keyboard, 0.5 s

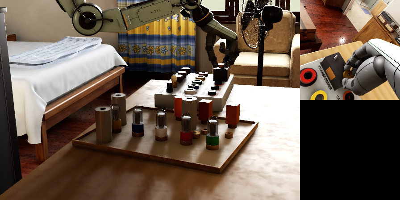R 245 321 1544, 0 100 0, 97 0 23, 16, tips 20 39 148, 31 75 149, 7 74 149, -13 50 69. Camera 433, -1 28 96, 100 2 0

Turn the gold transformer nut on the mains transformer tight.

> w1 e34 x16 ring -1 1 -1
